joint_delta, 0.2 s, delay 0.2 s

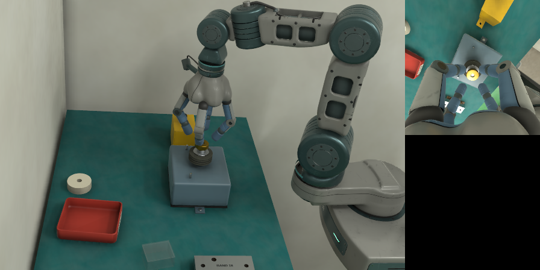R joints -3 29 -7 116 -1 71 173, 486 -110 168, 0 1 -100, -95 30 0, 46, tips 0 -33 157, 32 0 157, 0 32 158, -33 0 158. Torso joints 561. Base. Camera 681 956 870, -15 -82 -55, -99 11 11

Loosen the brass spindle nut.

R428589533519518450483499t500499500i500500500m500500499r500500500 B500500500
